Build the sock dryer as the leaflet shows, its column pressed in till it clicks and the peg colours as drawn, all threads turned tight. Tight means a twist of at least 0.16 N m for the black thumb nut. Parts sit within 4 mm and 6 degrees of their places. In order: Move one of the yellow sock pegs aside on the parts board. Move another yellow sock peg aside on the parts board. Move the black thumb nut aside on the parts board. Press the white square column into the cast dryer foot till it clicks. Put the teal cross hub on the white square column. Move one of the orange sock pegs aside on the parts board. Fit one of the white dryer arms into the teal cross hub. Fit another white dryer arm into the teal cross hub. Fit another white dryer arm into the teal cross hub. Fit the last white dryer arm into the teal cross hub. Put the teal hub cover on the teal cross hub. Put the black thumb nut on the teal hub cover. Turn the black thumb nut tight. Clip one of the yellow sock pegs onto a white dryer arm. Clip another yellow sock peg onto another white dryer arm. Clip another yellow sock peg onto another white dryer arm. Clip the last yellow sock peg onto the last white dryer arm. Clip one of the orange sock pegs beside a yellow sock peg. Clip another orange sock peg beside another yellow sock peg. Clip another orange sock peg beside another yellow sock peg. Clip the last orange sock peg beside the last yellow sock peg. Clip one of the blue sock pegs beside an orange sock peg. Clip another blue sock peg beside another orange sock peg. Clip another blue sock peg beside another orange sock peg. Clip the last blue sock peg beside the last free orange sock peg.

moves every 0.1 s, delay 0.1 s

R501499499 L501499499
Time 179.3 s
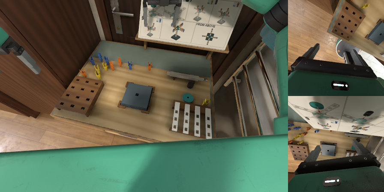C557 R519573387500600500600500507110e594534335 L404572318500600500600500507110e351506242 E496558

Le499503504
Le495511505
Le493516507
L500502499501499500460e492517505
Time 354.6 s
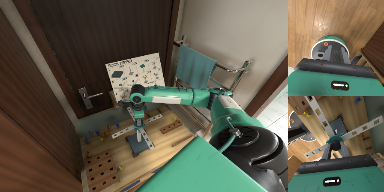C541 R494652364500600499482501598031e585598355 L429741158500600500436500577030e498626139 E462542

R499499499499557500500
R499499499499557500500
R499499499499557500500
R499499499499557500500
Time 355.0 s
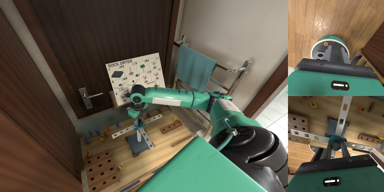C541 R494652364500600500569500572031e585602353 L429741158500600500436500577030e498626139 E462542

R499499499499557500500
R499499499500557500500e500509495
R500499500500557500500
R500499500500557500500
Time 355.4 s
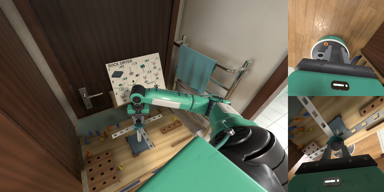C541 R494652364499600500600501496031e585607351 L429741158500600500436500577030e498626139 E462542

R500499500500557500500
R500499500500557500500
R500499499500555500500
R500499499500546500500
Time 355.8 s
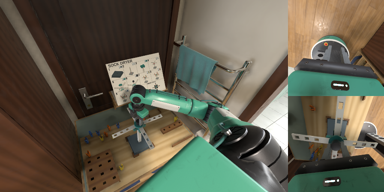C541 R494652364499600501571501430031e584613348 L429741158500600500436500577030e498626139 E462542

R501499499499534500500
R501499499499519500500
hold
R501499499500501499500
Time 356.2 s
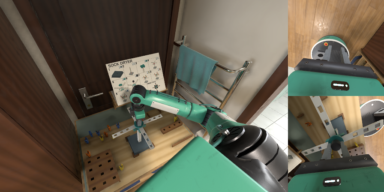C541 R494652364499600501526501403031e582618345 L429741158500600500436500577030e498626139 E462542

hold
hold
R501499499500500500511
hold
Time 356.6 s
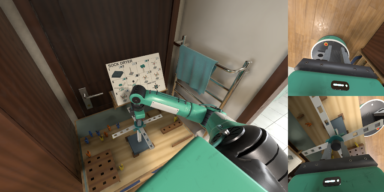C541 R494652364499600501526501403031e582618345 L429741158500600500436500577030e498626139 E462542

hold
hold
R499499499500497500500
R499499499500487500500e502493505
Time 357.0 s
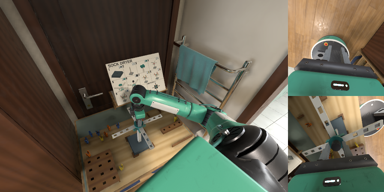C541 R494652364499600501526501403042e582618344 L429741158500600500436500577030e498626139 E462542

R500499499500474500500
R500499499501459500500
R500499498501449500500
R500498498501444500500
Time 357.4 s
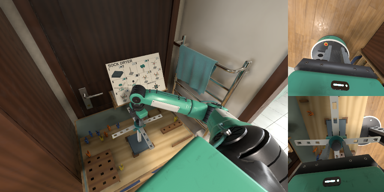C541 R494652364499600501567501425042e583614347 L429741158500600500436500577030e498626139 E462542

R500498498500443501500
R500499499500444501500
R500499499500444500500
R500499499501443500500
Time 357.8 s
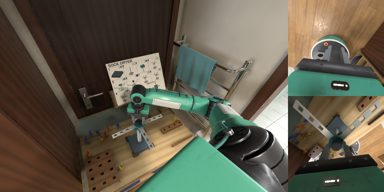C541 R494652364499600500600501500042e585608350 L429741158500600500436500577030e498626139 E462542

R500499499501444500500
R500499498500444500500
R500499498500444500500
R500498499500443501500
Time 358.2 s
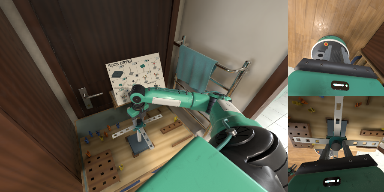C541 R494652364500600499567501574042e585603353 L429741158500600500436500577030e498626139 E462542

R500498499501443501500
R500499499501443500500e500488506
R500499498501444500500
R500499499500444500500
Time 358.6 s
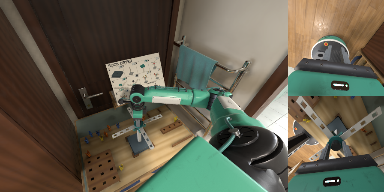C541 R494652364500600499489501599042e585599355 L429741158500600500436500577030e498626139 E462542

R500499499500444500500
R500499499501443501500
R501499499501443501500
R501499499501443500500
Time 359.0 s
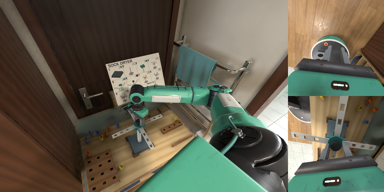C541 R494652364501600499419501558042e585596357 L429741158500600500436500577030e498626139 E462542

R500498498501443500500
R499499498500443500500
R500499499500446500500
R500499499500454501500
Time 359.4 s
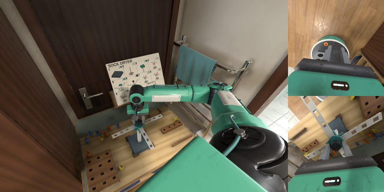C541 R494652364502600500403502478042e585593358 L429741158500600500436500577030e498626139 E462542

R500498498501466501482
R500499498501481500500
R500499499500493500500
hold
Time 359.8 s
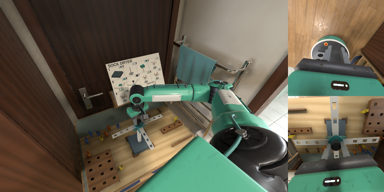C541 R494652364501600501420501440031e585591359 L429741158500600500436500577030e498626139 E462542

hold
hold
hold
R500499499500513500500
R500499499500528500500
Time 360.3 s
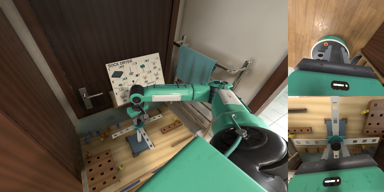C541 R494652364501600501419501441031e585591359 L429741158500600500436500577030e498626139 E462542

R500499499500542500500e500503499
R500499498500551500500
R500499498499556500500
R500499499499557500500
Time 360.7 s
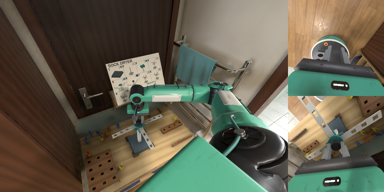C541 R494652364501600500400501503031e585592358 L429741158500600500436500577030e498626139 E462542

R500499499499556500500
R500499498500557499500
R499499498499556499500
R500499499499557499500e500505498
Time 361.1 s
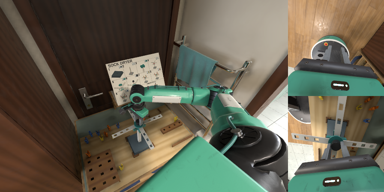C541 R494652364501600500427501569031e585596356 L429741158500600500436500577030e498626139 E462542

R500499499499557500500
R499499499499556500500
R499500499499556500500
R499500499499556500500
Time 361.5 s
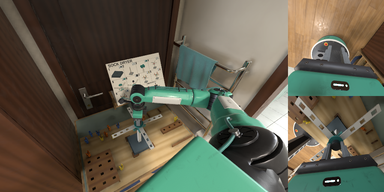C541 R494652364500600499513501599031e586599355 L429741158500600500436500577030e498626139 E462542

R499500499499557500500
R499500499499557500500
R499500499499556500500
R500500499499556501500
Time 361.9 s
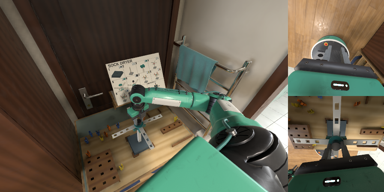C541 R494652364500600500583500555031e585603353 L429741158500600500436500577030e498626139 E462542

R500500499499556501500e500508495
R499500499499557500500
R500500499499558500500
R500500499500556500500
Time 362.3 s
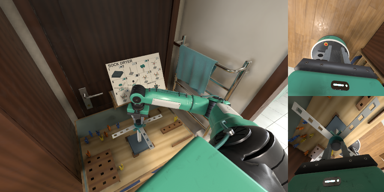C541 R494652364499600500597501475031e585608351 L429741158500600500436500577030e498626139 E462542

R500500499500556500500
R500500499500555500500
R500500499500547500500
R500500499499535500500
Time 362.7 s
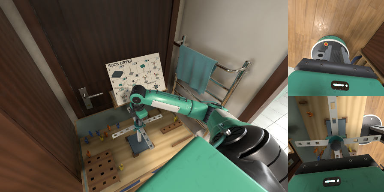C541 R494652364499600501549501413031e583614347 L429741158500600500436500577030e498626139 E462542

R500500499499519500500
R500500499500506499500
hold
R501500499500500500500
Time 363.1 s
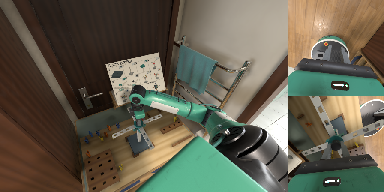C541 R494652364500600501526501403031e582618345 L429741158500600500436500577030e498626139 E462542

hold
hold
R500500499500500500511
hold
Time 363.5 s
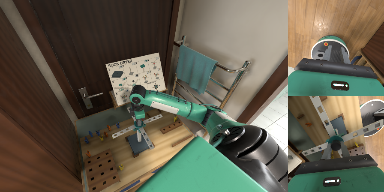C541 R494652364499600501526501403031e582618345 L429741158500600500436500577030e498626139 E462542

hold
hold
R500498499500498500500
R500498499500487500500e502493505
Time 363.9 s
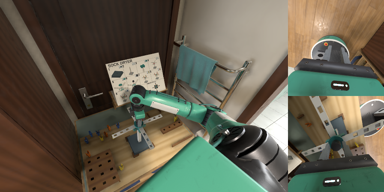C541 R494652364499600501526501404042e582618345 L429741158500600500436500577030e498626139 E462542

R500499499500474500500
R500499499501459500500
R500499499501449501500
R500499498500445500500
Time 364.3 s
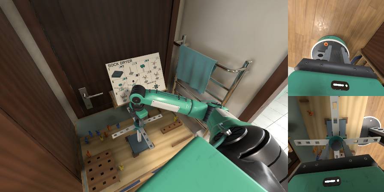C541 R494652364499600501567501426042e583614347 L429740158500600500436500577030e498626139 E462542

R500499498500444500500
R500499499500444501500
R500499499500444501500
R500498499501443500500
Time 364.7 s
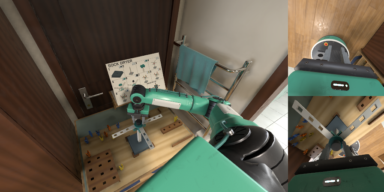C541 R494652364499600499600501499042e585608350 L429741158500600500436500577030e498626139 E462542

R500498498501443500500e502486507
R500499498501442501500
R500499499501443500500
R500499499500443500500
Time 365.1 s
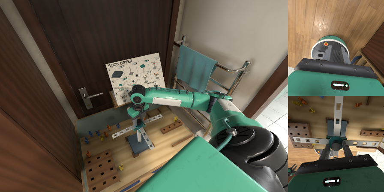C541 R494652364499600499567501574042e586603353 L429741158500600500436500577030e498626139 E462542

R500499499500443500500
R500499499501444500500
R500498499501443501500
R500499498500444501500
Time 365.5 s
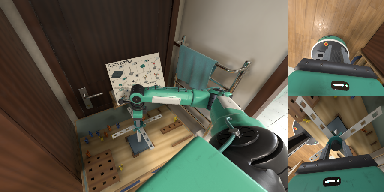C541 R494652364500600499489501599042e585599355 L429741158500600500436500577030e498626139 E462542

R500499498500444500500
R500499499501443500500
R500499499501443500500
R500499499501443500500
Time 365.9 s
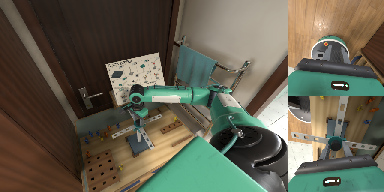C541 R494652364501600499418502558042e585596357 L429741158500600500436500577030e498626139 E462542

R500498499501444501500
R500499498500443501500e501489504
R500499498500445500500
R500498499501454500500
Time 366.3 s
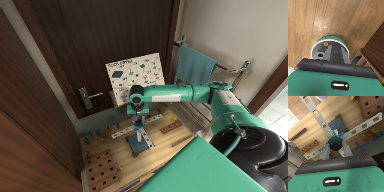C541 R494652364501600500403501478042e585592358 L429741158500600500436500577030e498626139 E462542

R500499499501466500482
R501499499500481500500
hold
hold
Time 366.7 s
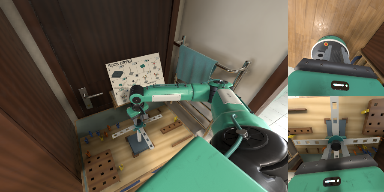C541 R494652364501600501420501440031e585590359 L429741158500600500436500577030e498626139 E462542

hold
R500499499500500501493
R500499499500500501504
hold
R500499498500500500500
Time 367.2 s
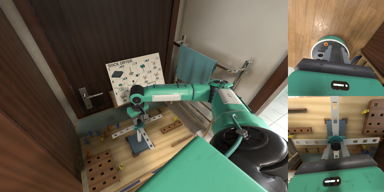C541 R494652364501600501420501440031e585590359 L429741158500600500436500577030e498626139 E462542

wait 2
R500499499500513500500
R500499499500527500500
R500499498500541500500
R500499498499551500500
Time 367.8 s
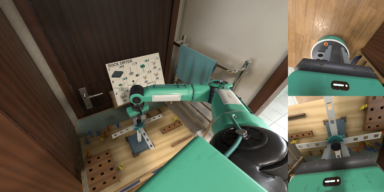C541 R494652364501600501410501456031e585591359 L429741158500600500436500577030e498626139 E462542

R500499498499555500500
R500499498500556500500
R500499498500557500500
R499499498499557500500e500505498
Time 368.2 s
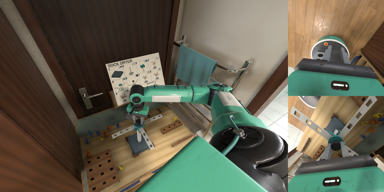C541 R494652364501600500406501533031e585594357 L429741158500600500436500577030e498626139 E462542

R499499498499557500500
R499499499499557500500
R499499498499556499500
R499499498499557499500
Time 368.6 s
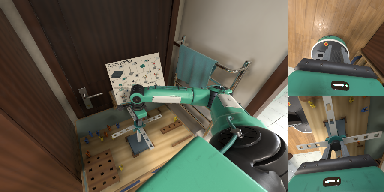C541 R494652364500600499462501592031e585597356 L429741158500600500436500577030e498626139 E462542

R499499499499557500500
R499499499499556500500
R499499499499557500500
R499499499499557500500
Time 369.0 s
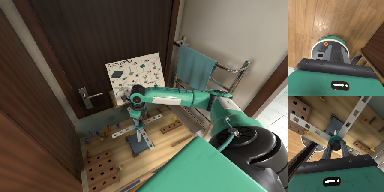C541 R494652364500600499543501590031e585601354 L429741158500600500436500577030e498626139 E462542

R499499499499557500500e500509495
R499499499499557500500
R500499499500557500500
R500499499500557500500
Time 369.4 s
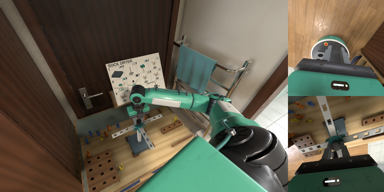C541 R494652364500600499596501527031e585605352 L429741158500600500436500577030e498626139 E462542

R500499500500557500500
R500499499500557500500e498511494
R500499499500557500500
R500499499500555500500
